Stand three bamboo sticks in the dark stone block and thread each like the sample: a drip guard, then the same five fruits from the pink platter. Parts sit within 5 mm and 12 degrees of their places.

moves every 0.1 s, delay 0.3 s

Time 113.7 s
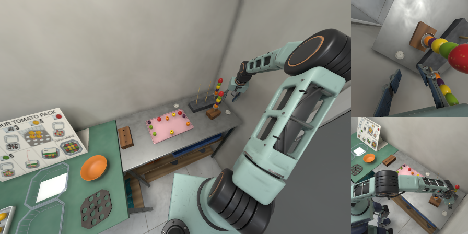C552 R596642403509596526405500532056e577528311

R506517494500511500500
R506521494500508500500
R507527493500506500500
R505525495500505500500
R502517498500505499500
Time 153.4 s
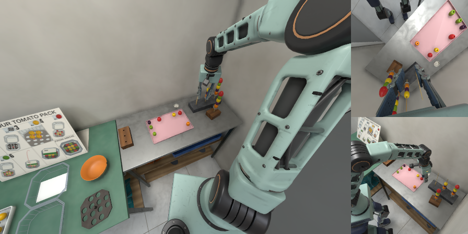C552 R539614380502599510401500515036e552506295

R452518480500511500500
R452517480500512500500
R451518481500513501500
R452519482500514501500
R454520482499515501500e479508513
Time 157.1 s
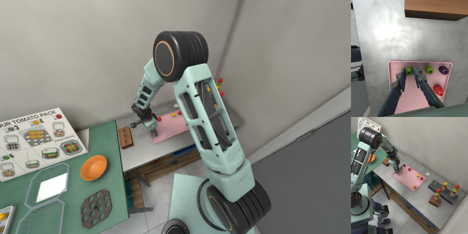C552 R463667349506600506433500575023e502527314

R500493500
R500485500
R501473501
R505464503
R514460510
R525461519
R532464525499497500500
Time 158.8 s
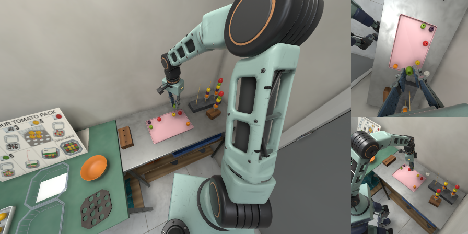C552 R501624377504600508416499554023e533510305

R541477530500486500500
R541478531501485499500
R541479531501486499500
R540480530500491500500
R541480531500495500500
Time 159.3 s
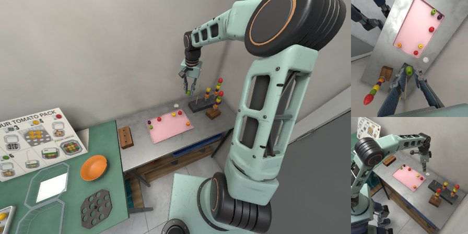C552 R522611393502600508406499533023e544512307

R542483532501496499500
R541485531501496499500
R541487530500496500500
R537491528500497500500
R528496521501498499500
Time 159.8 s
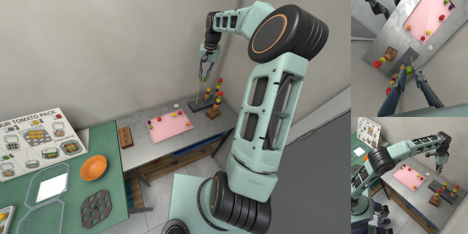C552 R545601409502600509402500520023e553520315

R516499513501498499500
R506499506
hold
hold
R500500500
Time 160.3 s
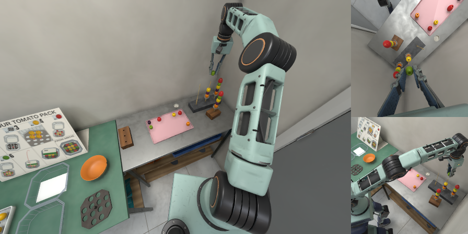C552 R560597420501600509401499515023e557533326

hold
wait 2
R500507500
R500515500
R501524500
R501527500e508503500
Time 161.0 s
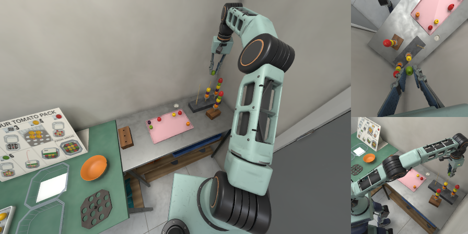C552 R560597420501600509401500515023e556534326

R500526500
R500523500
R500528500
R500533500
R500529500
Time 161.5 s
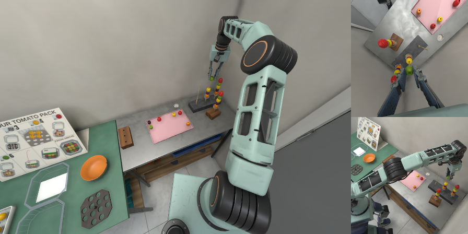C552 R560609420501600509401500515023e559535326

R500521500500500500512
R500510500
hold
hold
hold
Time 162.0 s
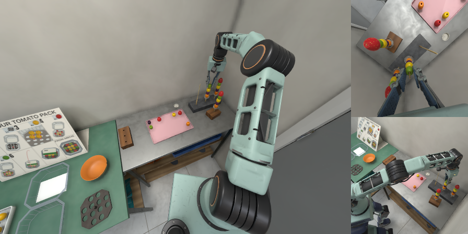C552 R561623420501600509401500515024e561538328

R500500500
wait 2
R500493500
R500483500
R498468498
R496459492500500500508
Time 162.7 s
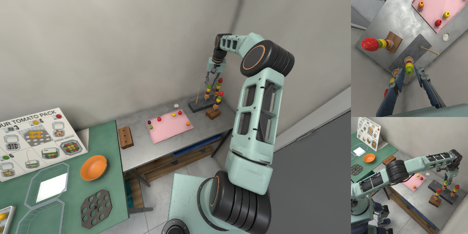C552 R560624420501600509401500515035e561538328

R490461481500499500500
R484472470500497500500
R474488466500497500500
R466502467499497500500e494474476
R458512471499497500500
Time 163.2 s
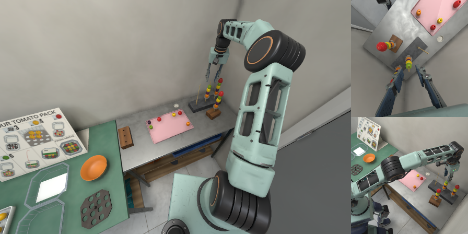C552 R558608416501600510401500514043e559530322

R454516476499497500500
R450519479499496500500
R450520482499495500500
R450521483499495501500
R450521484500495501500
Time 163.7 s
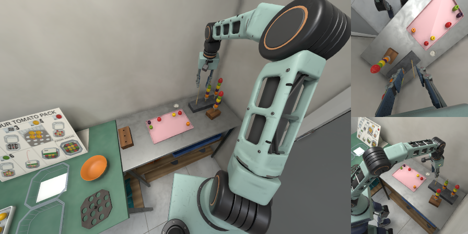C552 R539609400501600510400500508043e554516310

R450522485500495500500
R450523486500495500500
R451524486500495501500e484508510
R451525486500495501500e483510512
R453526487500495501500
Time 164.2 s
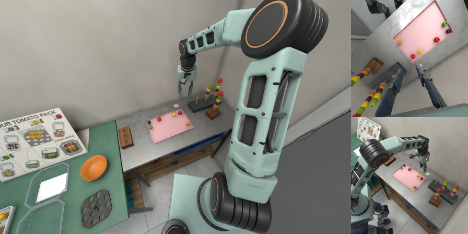C552 R512620391500600509400501499043e544515311

R452529487500495501500
R456532488500497500500
R460536489
R467540491
R476541493
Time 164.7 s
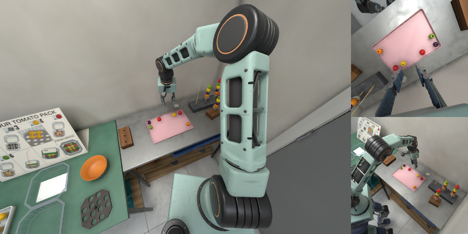C552 R485635384499600509401500490043e532521318

R487534497
R495523499
R499510500
R501503500
hold
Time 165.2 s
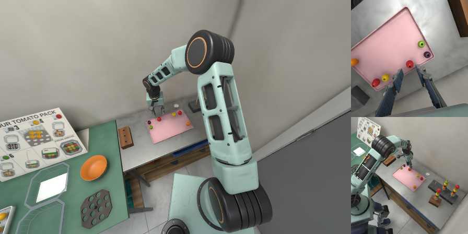C552 R470655380500600509401501489043e520532325

hold
hold
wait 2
R500504500
R500508500
R500515500
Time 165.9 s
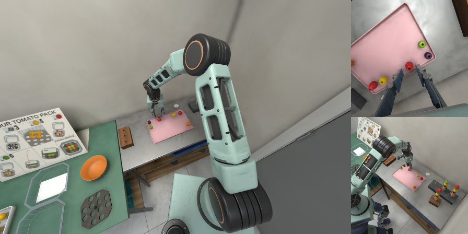C552 R469658380499600509401500489043e519533326

R499519499
R499517499
R500510500e501507505
R501505500e503504503
hold
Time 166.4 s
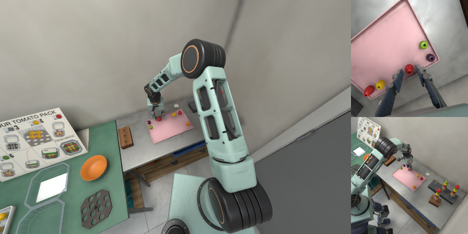C552 R469665380499600509401500489043e517536328

hold
R500499500500499500482
R500500500
hold
hold
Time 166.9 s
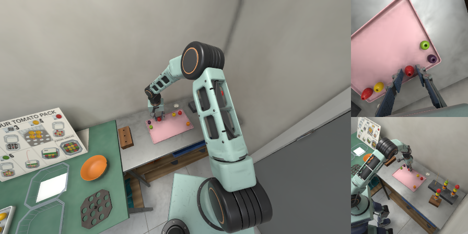C552 R469667380499600509401500489043e518538329

hold
hold
R500494500
R500485500
R501474501
R504465502
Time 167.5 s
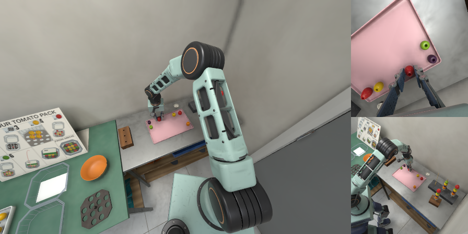C552 R469667380499600509401500488029e518538329

R514460506
R524459511
R532463515
R536465517
R539468517
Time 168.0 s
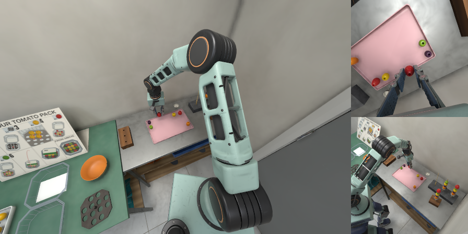C552 R472652381499600510401500488029e522530324

R539470518
R540470519
R542471519e524495494
R541473518
R541474519
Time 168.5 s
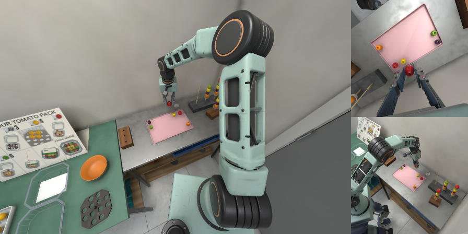C552 R491633390499600509401500488029e535522319

R542474519
R542475519
R543475520
R543475520
R543476520
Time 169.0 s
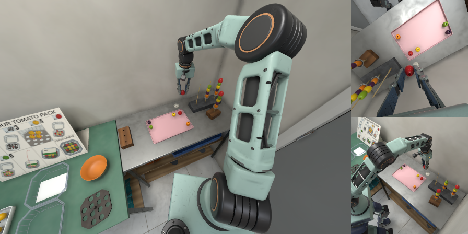C552 R514618400499600509401500488029e546520316

R543478519
R544480520
R544481520
R543485520
R538489517
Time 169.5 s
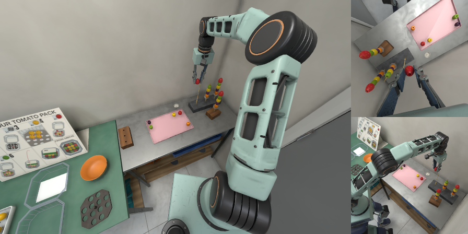C552 R537604410499600509401500488029e554523318

R528494513
R517497509
R508499504
R503500501
hold
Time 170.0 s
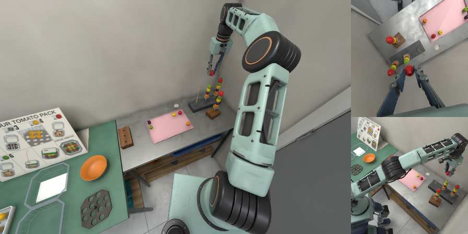C552 R558597419498600509401499488029e558533325

hold
hold
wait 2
R500505500
R500512500
R500520500
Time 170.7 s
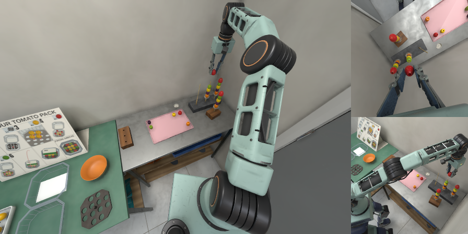C552 R560597420499600509401500488029e559535326

R500526500e509502499
R500524500
R500519500
R500518500
R500520500
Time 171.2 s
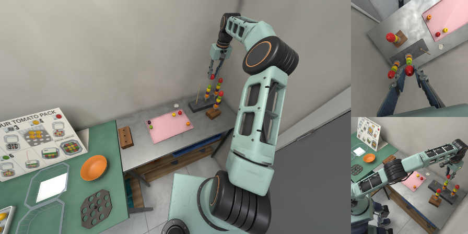C552 R560607420499600509401500488029e561536326

R500518500
R500514500500500500512
R500507500
hold
hold
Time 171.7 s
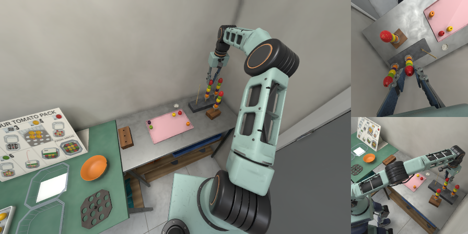C552 R560616420499600509401500488029e562537326

hold
hold
R500493500
R499485500
R495476500
R489474500
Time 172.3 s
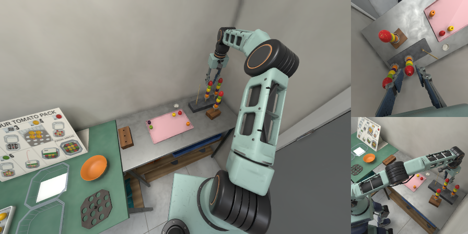C552 R561617420499600509401500488041e563537326

R474483499500498500500
R459498498500495500500
R451513497500495500500
R451524497500496500515
R454531496500495500500
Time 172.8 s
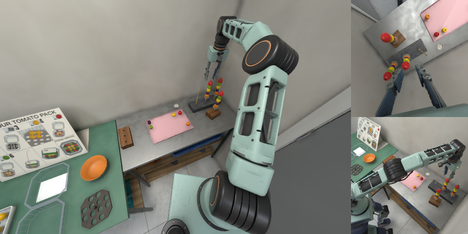C552 R555607420499600509401500487041e559534326

R455535496500493500500
R458538496500493501500e490510509
R459540496500493501500e490513510
R462541496500493500500e488515511
R464542495500492500500
